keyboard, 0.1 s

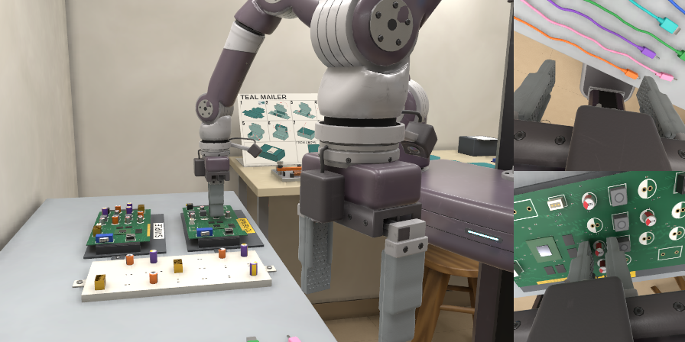R -89 289 1037, 0 100 0, -21 0 98, 18. L 82 187 386, 0 100 0, -48 0 88, 94. Base. Camera 319, 0 19 98, 100 0 0

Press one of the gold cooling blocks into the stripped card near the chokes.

R> a2 r5 s5
